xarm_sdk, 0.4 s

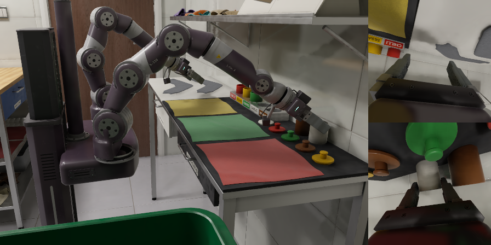R 648 -395 906, 78 -27 -57, 33 95 0, 56. L 483 281 934, 80 17 -58, -21 98 0, 94. Base. Camera 1 -1149 1208, 27 91 -31, 96 -29 0
right.set_servo_cartesian([648.2, -394.9, 906.1, -179.7, 55.5, 161.3])
right.set_gripper_position(510)
left.set_servo_cartesian([482.9, 281.3, 934.2, -179.8, 54.7, -167.7])
left.set_gripper_position(850)
base.move(0.0, 0.0, 0.0)

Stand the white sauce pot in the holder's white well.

right.set_servo_cartesian([648.1, -395.2, 905.9, -179.6, 55.5, 161.3])
right.set_gripper_position(456)
left.set_servo_cartesian([482.8, 281.6, 934.1, -179.7, 54.7, -167.7])
